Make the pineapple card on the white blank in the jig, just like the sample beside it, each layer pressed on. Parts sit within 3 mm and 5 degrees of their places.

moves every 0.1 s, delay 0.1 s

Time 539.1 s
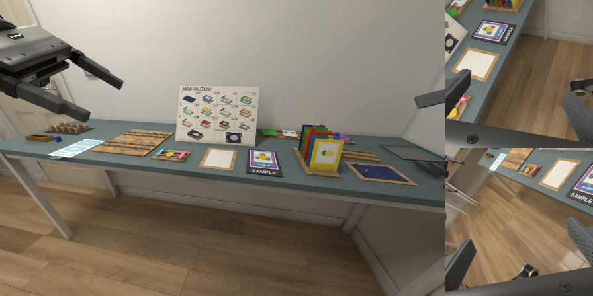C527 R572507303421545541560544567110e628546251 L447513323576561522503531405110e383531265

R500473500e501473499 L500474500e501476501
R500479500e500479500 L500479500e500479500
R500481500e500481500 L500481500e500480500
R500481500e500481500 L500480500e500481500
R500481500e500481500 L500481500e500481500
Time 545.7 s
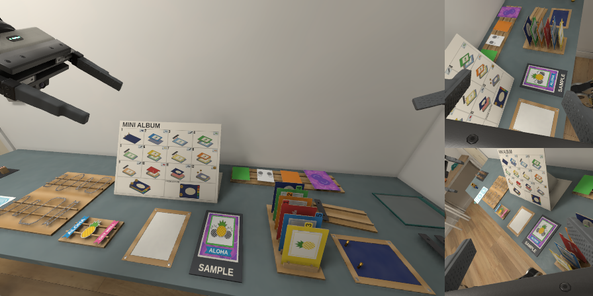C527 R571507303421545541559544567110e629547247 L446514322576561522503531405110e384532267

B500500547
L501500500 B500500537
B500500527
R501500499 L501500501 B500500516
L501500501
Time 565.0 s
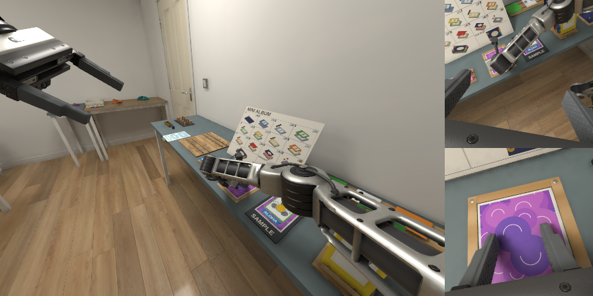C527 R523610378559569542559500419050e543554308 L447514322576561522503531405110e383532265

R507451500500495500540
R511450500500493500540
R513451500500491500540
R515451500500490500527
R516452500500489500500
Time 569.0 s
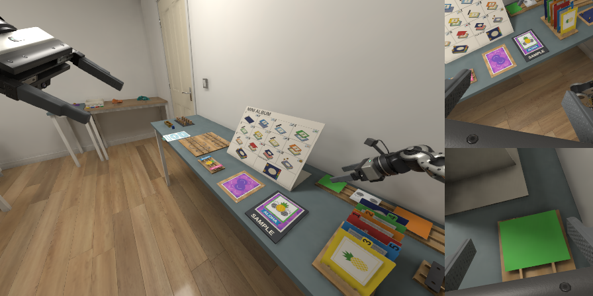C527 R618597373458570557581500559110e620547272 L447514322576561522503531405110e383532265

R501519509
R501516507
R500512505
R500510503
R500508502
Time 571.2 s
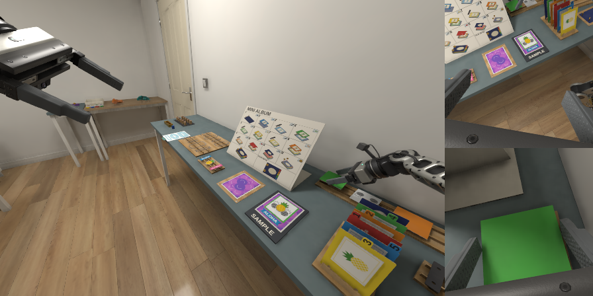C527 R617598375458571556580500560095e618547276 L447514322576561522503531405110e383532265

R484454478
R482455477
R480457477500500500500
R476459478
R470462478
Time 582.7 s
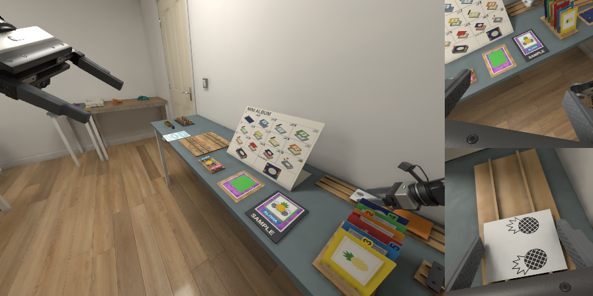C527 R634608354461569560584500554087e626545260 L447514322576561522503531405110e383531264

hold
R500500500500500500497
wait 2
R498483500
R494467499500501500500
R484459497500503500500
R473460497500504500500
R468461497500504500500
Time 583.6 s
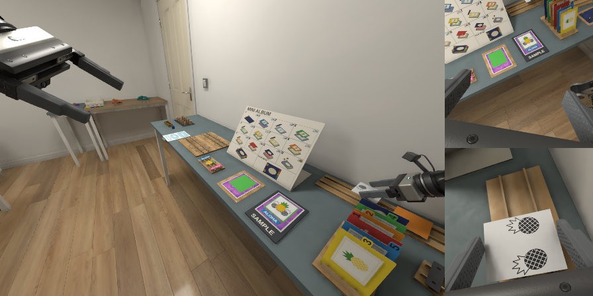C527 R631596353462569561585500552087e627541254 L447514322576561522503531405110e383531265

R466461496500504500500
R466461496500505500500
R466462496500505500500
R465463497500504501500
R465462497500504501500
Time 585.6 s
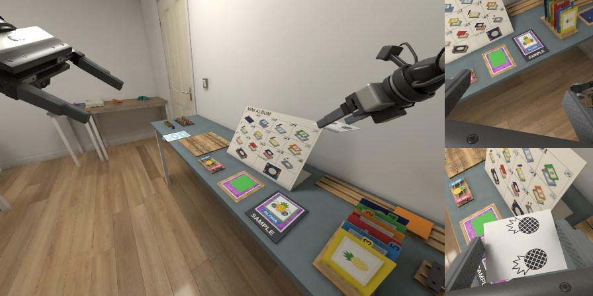C527 R576533347480570569596499528087e625534263 L447514322576561522503531405110e383531265

B528501534
R498502502 L498501502 B539502546
R498501502 B548502557
B554503565
R499500501 B558504570
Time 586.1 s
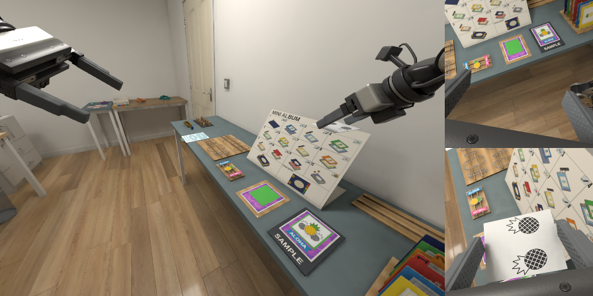C527 R575533348480570569596500529087e623534269 L446513322576561523503531405110e381531264

L499501500 B559504571
B558504570
R500500500 B555504567
B549503561
B542502551
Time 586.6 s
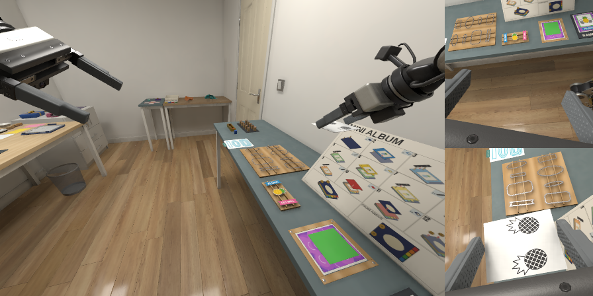C527 R575533348480570569596500529087e623534268 L446514322576561522503531405110e381531264

R501499498 B532501539
L501499499 B522501527
R502499498 B510500513
R502499498 L501499499 B504500503
B505500499
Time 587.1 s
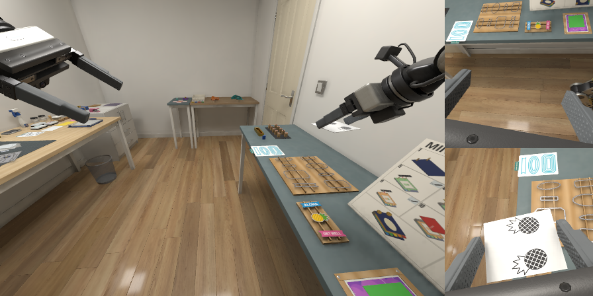C527 R576533348480570569596499528087e625534262 L446514322576561522503531405110e383531264

B512500499
B519500500
B525500500
B531500500
B536500500
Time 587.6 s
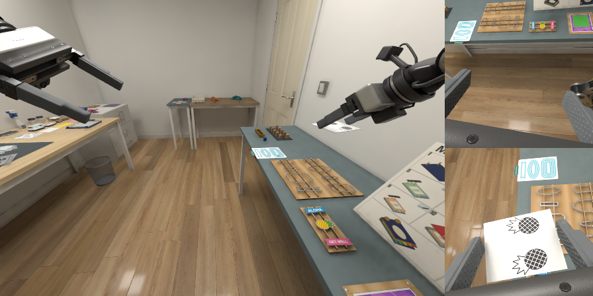C527 R576533347480569569596499528087e624535265 L446514322576561522503531405110e382531267

B541500500
B545500500
B550500500
B554500500
B558500500
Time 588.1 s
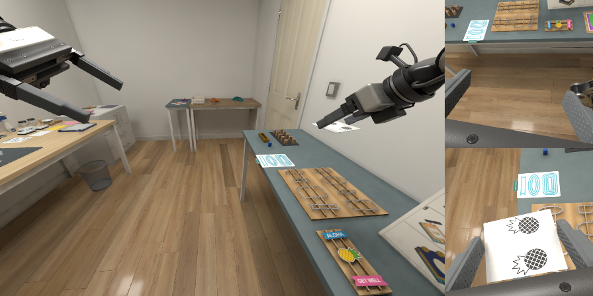C527 R576533348480570569596500528087e625535263 L446514322576561522503531405110e383531265

B561500500
B564500500
B566500500
B569500500
B570500500
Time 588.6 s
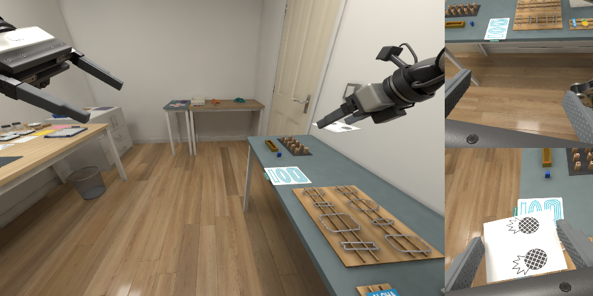C527 R576533347480570569596500528087e624534267 L446514322576561522503531405110e382531268

B571500500
B572500500
B572500500
B572500500
B571500500
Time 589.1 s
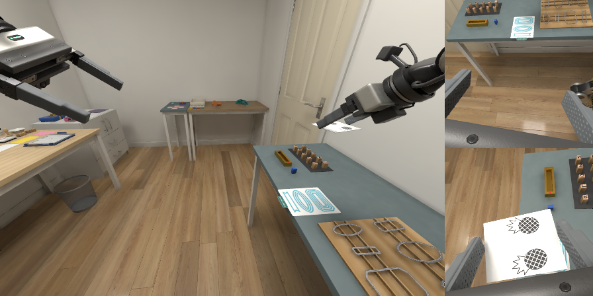C527 R576533347480570569596500529087e625534262 L446514322576561522503531405110e383531264

B569500500
B567500500
B565500500
B562500500
B559500500
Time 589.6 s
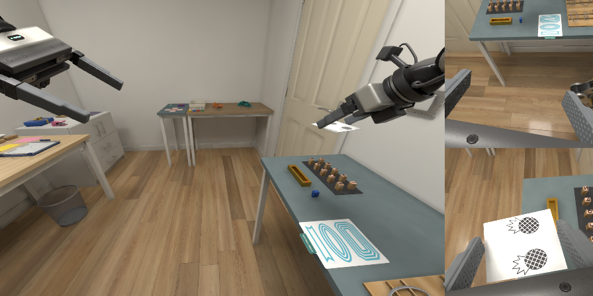C527 R576533347480570569596500529087e625534262 L446514322576561522503531405110e383531264

B556500500
B552500500
B547500500
B542500500
B537500500
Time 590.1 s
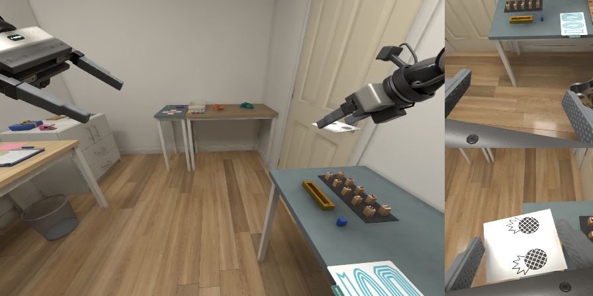C527 R576533347480570569596500529087e624534265 L446514322576561522503531405110e382531266

B532500500
B527500500
B521500500
B515500500
B509500500
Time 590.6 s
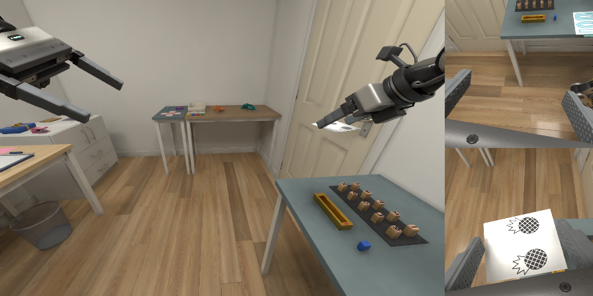C527 R576533347480570569596500529087e625534263 L446514322576561522503531405110e383531265

B504500499
B501500497
B500500493
B500500488
B500500483
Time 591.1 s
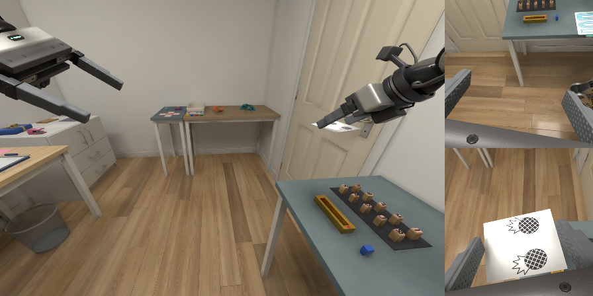C527 R576533347480570569596500529087e625534263 L446514322576561522503531405110e383531264

B501500478
R501500499 L501500500 B501500473
B501500468
L501500500 B501500464
B501500460
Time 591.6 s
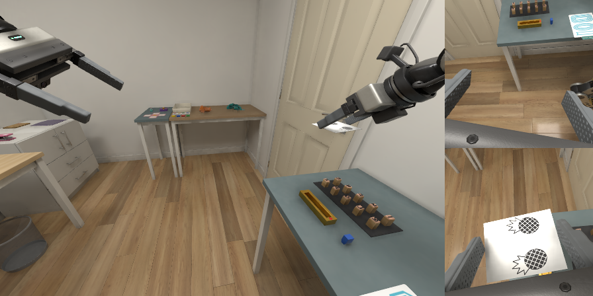C527 R576533347480570569596500528087e625535260 L447514322576561522503531405110e383531266

B501500455
B501500451
B501499447
B501499443
R501500500 L501500500 B501500439
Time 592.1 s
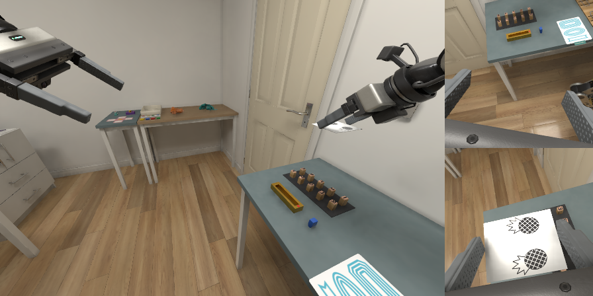C527 R576533347480570569596499529087e626535259 L447514323576561522503531405110e384531267

B501500436
L500500500 B501500433
B501500430
B501500427
B501500425
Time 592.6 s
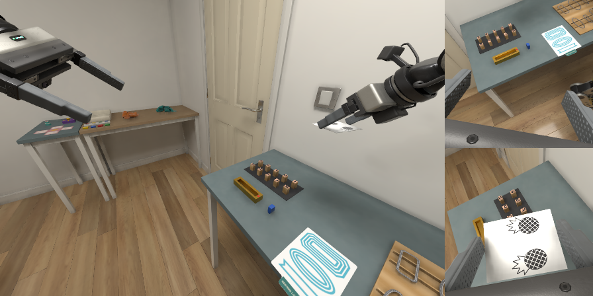C527 R576533347480570569596500529087e626535259 L447514323576561522503531405110e384531268

B501500423
B501500421
R501500499 B501500419
B502500417
R500500500 B502500416
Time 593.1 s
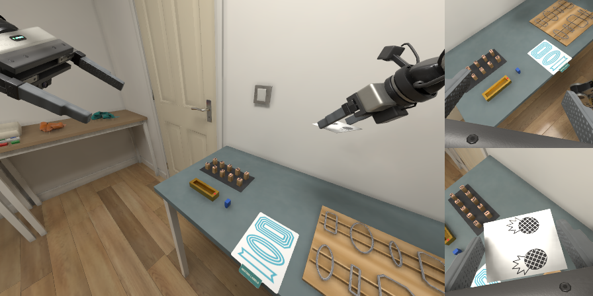C527 R576533347480570569596500528087e625535262 L447514323576561522503531405110e383531265

B502500416
B501500416
B501500416
B501500415
B502500416
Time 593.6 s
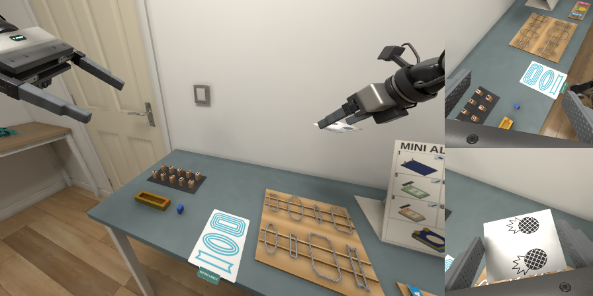C527 R576533347480570569596500529087e625535262 L447514323576561522503531405110e383531265

B502500417
B502499418
B501499419
B501500420
L500500500 B501500422
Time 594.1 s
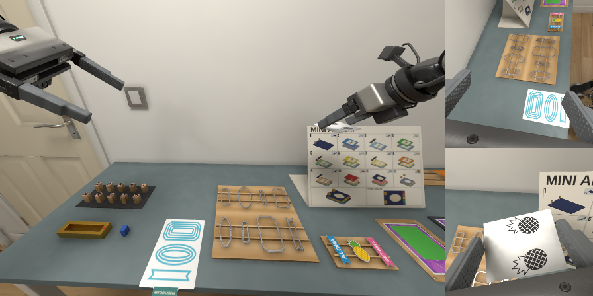C527 R576533347480570569596500529087e625535262 L447514323576561522503531405110e383531265

B501500425
B501500427
B501500430
B502500433
B502500436
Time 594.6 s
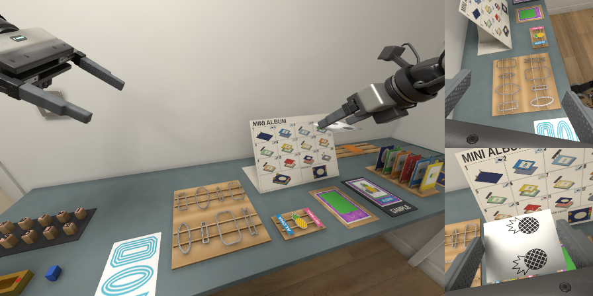C527 R576533347480570569596500529087e625535262 L447514323576561522503531405110e383531265

B501500439
B500500443
B501500447
R499500500 B501500451
L499500500 B501500455
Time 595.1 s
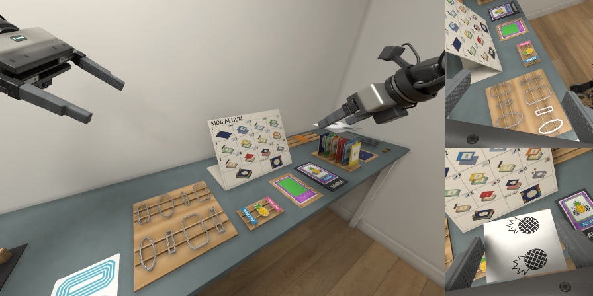C527 R576533347480569569596500529087e626535260 L447514323576561522503531405110e384531267

B501500459
B501500463
R499500501 B500500468
B500500473
B500500478
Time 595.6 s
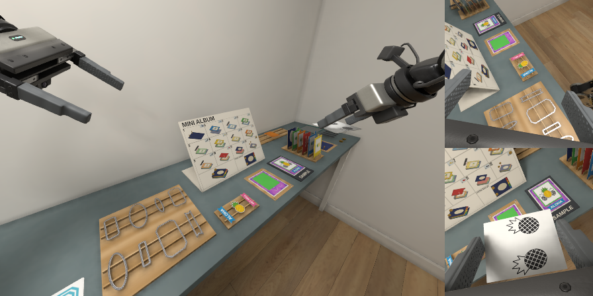C527 R576533347480570569596500529087e625535261 L447514323576561522503531405110e383531266

B500500483
R499500501 L499500500 B500500488
R499500500 B501500493
hold
hold
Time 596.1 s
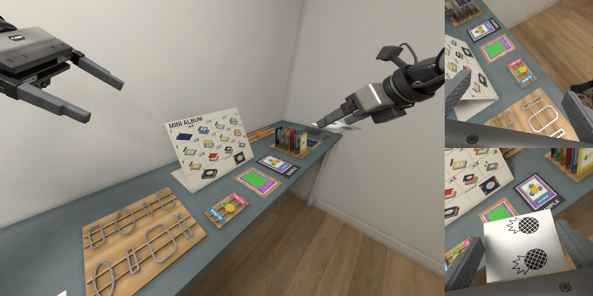C527 R576533347480570569596500529087e625535263 L447514322576561522503531405110e383531265

hold
hold
hold
R493512507500506500500
R487524515500512500500
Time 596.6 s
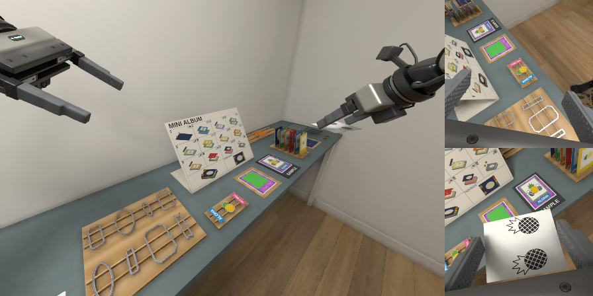C527 R575535349482570570597500525087e624535264 L447514323576561522503531405110e383531265

R482532520500516500500
R481535521500518500500
R481537521500518500500
R480537520500518501500
R480536520501518501500
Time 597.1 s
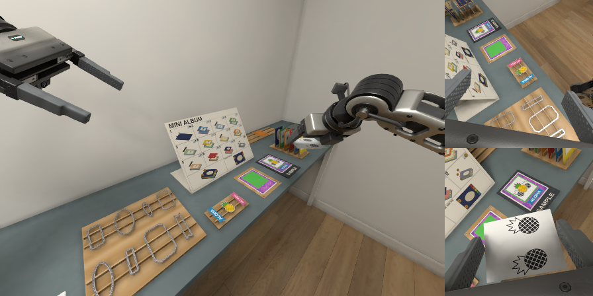C527 R564555360505570571600500492087e616538279 L447514323576561522503531405110e383531265

R481536521501518500500
R481537521500518500500e467511534
R480537520500519500500e463511533
R480536519500519500500e461513530
R480537519500518500500e458515527
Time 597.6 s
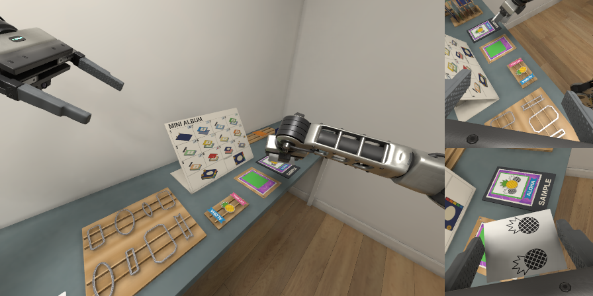C527 R553575371530570565591500458087e597545297 L447514323576561522503531405110e383531264

R480536520500518500500
R480536519500518500500
R479537518500517500500e451508517
R480536518500516500500e448506514
R486531513501512500500
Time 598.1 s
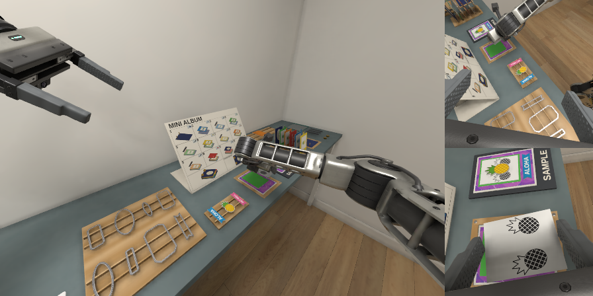C527 R542595382551570551571499430087e570552308 L447514323576561522503531405110e383531265

R492528507501507500500
R498517504e487502502
R499507501500501501500e497495501
hold
hold
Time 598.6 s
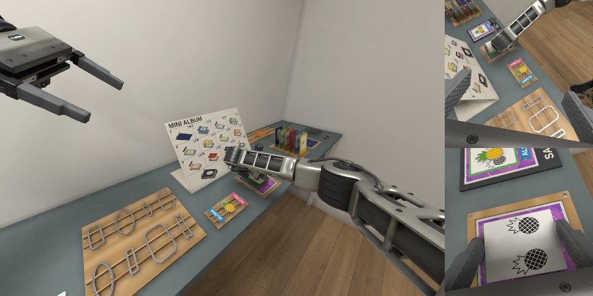C527 R540604384554569548566500425087e563554309 L447514323576561522503531405110e383531265

R500500501
hold
hold
R499505503
R499509505
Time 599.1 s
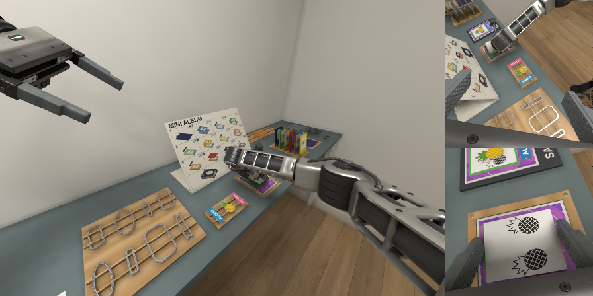C527 R540604384554569548566501425087e563553309 L447514323576561522503531405110e383531265

R500510505499499499500
R500508505
R499507504
R500507502
R500505501
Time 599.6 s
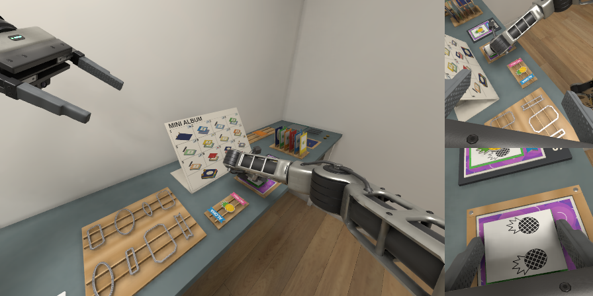C527 R540609387554569548567499426087e559555309 L447514323576561522503531405110e383531265

R500503501
R500502500
R500501500500500500507
hold
hold
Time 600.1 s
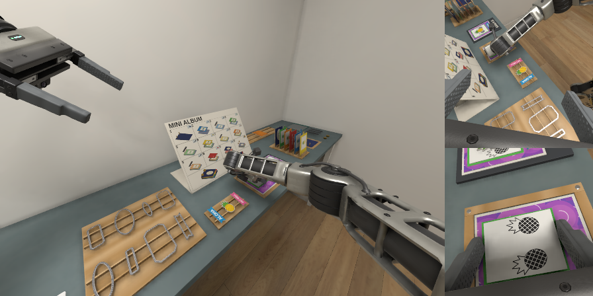C527 R540610387554569548567499426094e558556309 L447514323576561522503531405110e383531265

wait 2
R500497500
R500493500
R500491500
R500492500
R500495500
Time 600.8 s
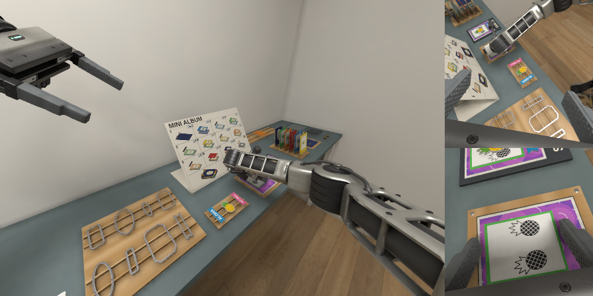C527 R540607387554569548567499426094e559555309 L447514323576561522503531405110e383531265

hold
hold
hold
R500504500500500500460
R500508500500500500460
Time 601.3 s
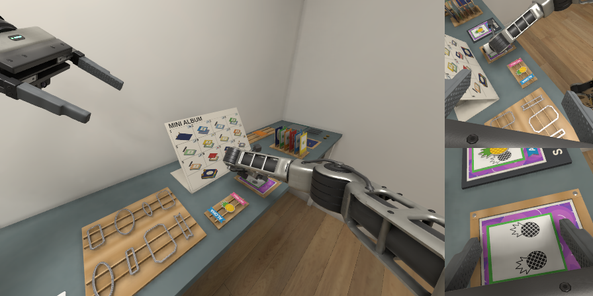C527 R540607387554569548567499426079e559555309 L447514323576561522503531405110e383531265

R500509500500500500464
R500508500
R500506500
R500505500
R500505500
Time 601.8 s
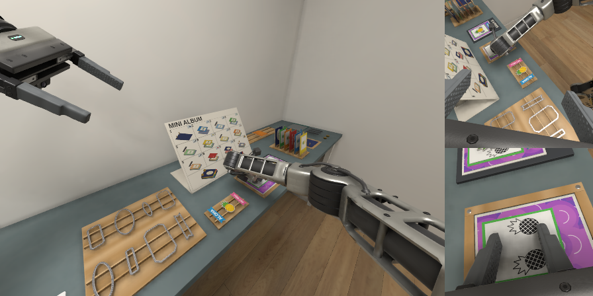C527 R540610387554569548567500426043e558557309 L447514323576561522503531405110e383531265

R501506500
hold
hold
R500506499
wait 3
R500489498499499501500
R499473497499497501500
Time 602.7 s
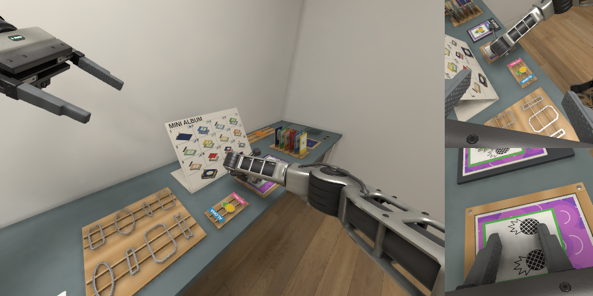C527 R540610388554569548567500426043e557557309 L447514323576561522503531405110e383531265

R495468494500491501500
R490477487499485501503
R489488485499483500500
R488496485500482500500
R488499485500481501500
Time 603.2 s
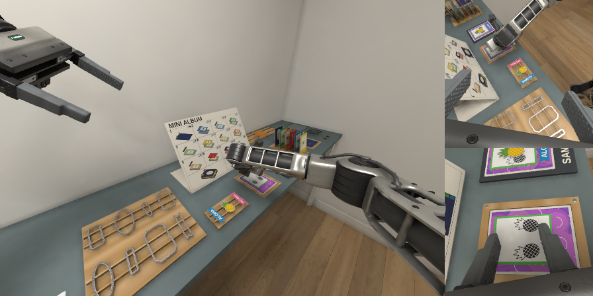C527 R535598381540570559582500443046e573550308 L447513323576561522503531405110e383531265

R488498485499481501500
R488498484499482500500
R487498484499482500500
R487499484499482500500
R487499483499482500500
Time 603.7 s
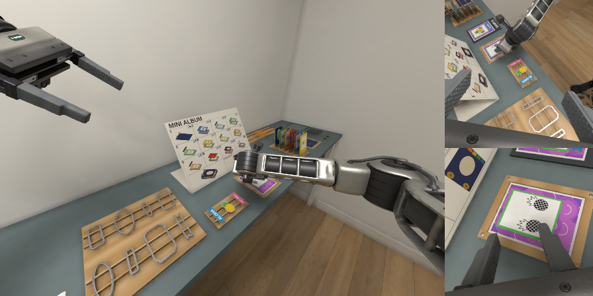C527 R528597373517571569597500476046e585549304 L447514323576561522503531405110e383531265

R487499483499482500500
R488498483499481500500e515494493
R488498483499481500500e517492492
R487498483499482500500
R487499482499482500500
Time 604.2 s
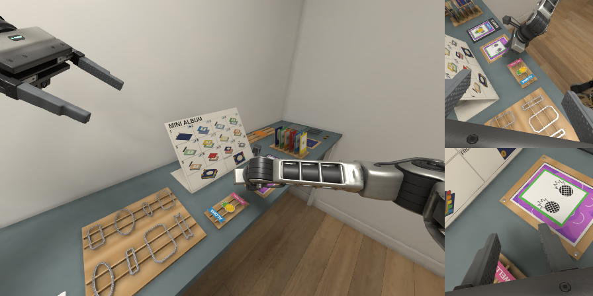C527 R521596363492572569599500512046e593547300 L447514323576561522503531405110e383531265

R488498482499482500500
R488498482499482500500
R487498482499481500500
R487499481499481500500
R488498481499482500500
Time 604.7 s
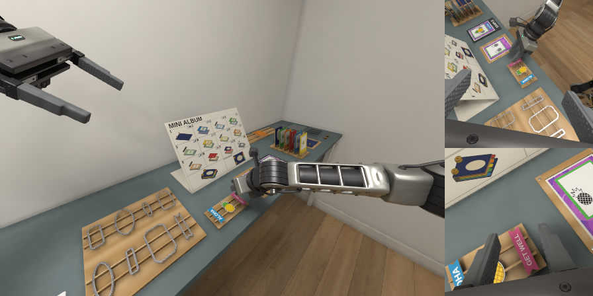C527 R514595353469573561589500546046e600546296 L447514323576561522503531405110e383531265

R488498481499482500500
R489498482499482499500e507491496
R491499484500484499500
R492499487500488500500
R495500493499493500500
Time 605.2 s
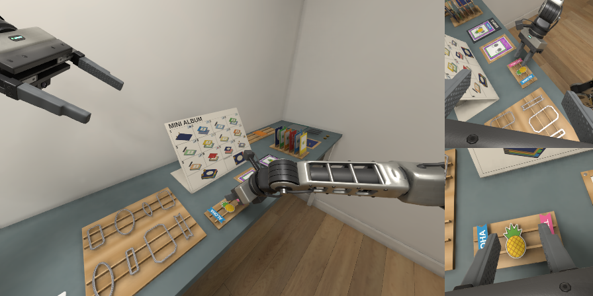C527 R508594343452574547570500572046e602543294 L447514323576561522503531405110e383531265

R499500498
hold
hold
hold
R498508501
